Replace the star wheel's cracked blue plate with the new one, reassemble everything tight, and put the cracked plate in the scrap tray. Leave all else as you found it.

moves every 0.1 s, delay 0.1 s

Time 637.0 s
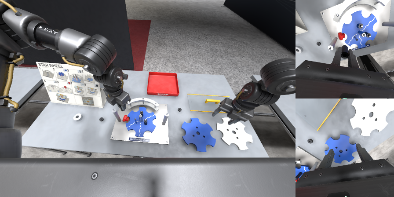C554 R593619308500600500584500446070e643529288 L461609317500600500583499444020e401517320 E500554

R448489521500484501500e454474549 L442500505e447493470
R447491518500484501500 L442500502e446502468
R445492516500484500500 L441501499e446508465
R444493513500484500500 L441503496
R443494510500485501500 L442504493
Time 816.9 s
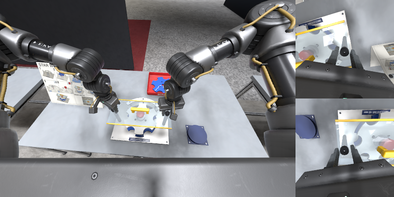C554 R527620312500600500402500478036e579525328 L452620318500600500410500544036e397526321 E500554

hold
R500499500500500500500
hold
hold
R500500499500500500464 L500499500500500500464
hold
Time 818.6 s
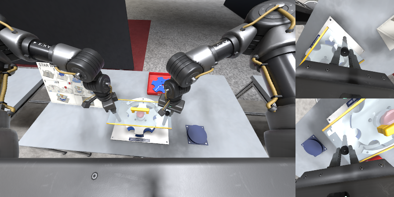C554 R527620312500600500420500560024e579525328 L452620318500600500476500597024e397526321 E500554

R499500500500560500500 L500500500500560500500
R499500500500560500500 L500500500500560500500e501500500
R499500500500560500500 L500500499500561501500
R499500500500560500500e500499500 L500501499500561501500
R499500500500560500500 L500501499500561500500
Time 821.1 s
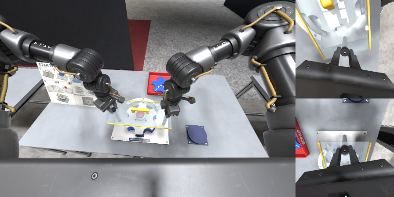C554 R527620312500600500515500401025e579526329 L452621318500600500445500416025e397527321 E500554

hold
hold
hold
hold
hold
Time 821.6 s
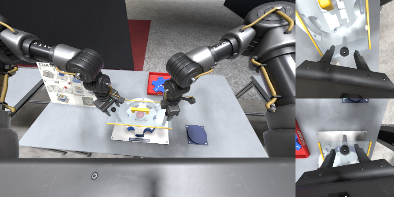C554 R527620312500600500513500401061e579526329 L452621318500600500444500417060e397527321 E500554

R500496500 L500496500
R500490500 L500489500
R501479500500499500500 L499478500
R502468501500498500500 L498469500500498500500
R508465505500494500500 L494465503500494500500e491471485
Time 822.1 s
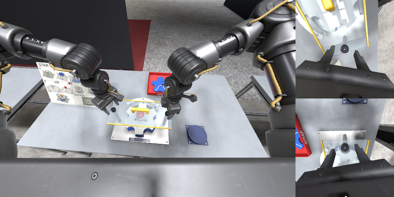C554 R527613312500600500514500401061e581520326 L452613318501600500445500417060e395521318 E500554

R515468510500488500500 L488468506500489500500e487471482
R520477514500484500500e527480486 L483476509500484500500e485474480
R523484517500482500500e525478484 L480484511500482500500e484482482
R523491517500482500500e523484485 L479491512499481500500e484492486
R523494517500482500500e522492488 L479495512499482500500
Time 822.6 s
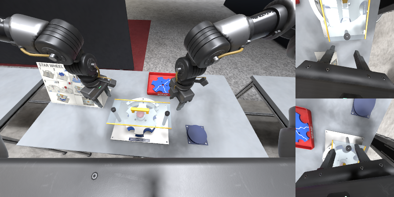C554 R537602320500600500540500408061e594509319 L443602323501600500469500405060e387510310 E500554

R520498514500484500500 L481498510500484501500
R517500512500486500500 L485499508500486501500
R513500509500490500500 L489499506500490500500
R509500506500493499500 L492500504500493500500
R505500504500496499500 L494500502501496500500
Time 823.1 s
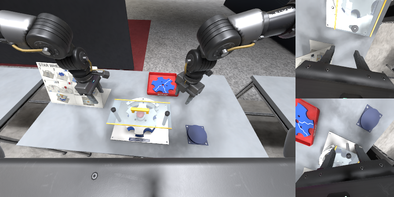C554 R545601325500600499559500419061e601509316 L436601326500600499491500400060e382511306 E500554

R502499502500497500500 L497500501501497500500
hold
R501500500 L500500500
hold
hold
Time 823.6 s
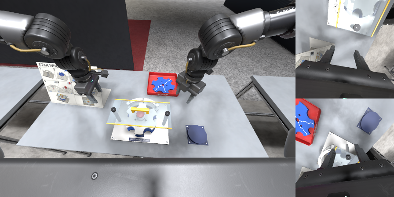C554 R546601326500600499561500421061e602509316 L435601327500600500493500400060e381511306 E500554

hold
hold
hold
hold
hold
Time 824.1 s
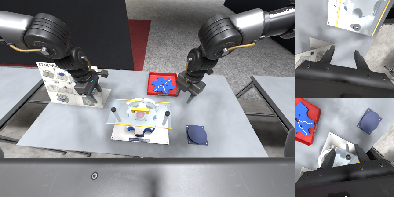C554 R546601326500600499561500421061e602509316 L435601327500600500493500400060e381511306 E500554

hold
hold
hold
hold
hold
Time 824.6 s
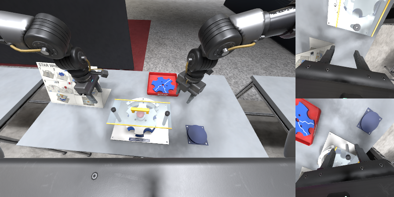C554 R546601326500600499561500421061e602509316 L435601327500600500493500400060e381511306 E500554

done
